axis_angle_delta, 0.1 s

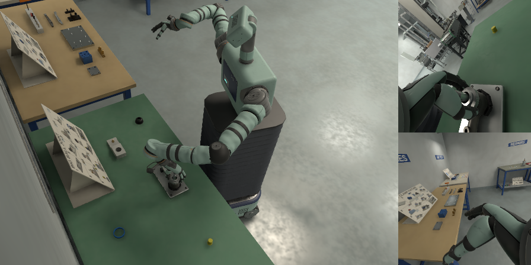R 358 -459 1148, 78 9 -62, 1 -99 -13, 81, tips 13 -10 103, 18 89 104, 3 90 105. L 449 319 888, 0 0 -100, 90 -43 0, 41, tips 12 -12 105, 21 -65 105, 6 -67 106. Base. Camera 717 1206 2235, -25 -62 -74, -95 30 8

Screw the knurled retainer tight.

right position: 0.0 0.0 0.0; rotation: -0.94 0.34 -0.01 0.1
left position: -0.1 0.0 0.1; rotation: 0.00 0.00 1.00 24.1; gripper: 4.3; thumb: 0.1 0.1 0.0; index: 0.0 -0.1 0.0; middle: 0.0 0.0 0.0
base: 0.0 0.0 0.0
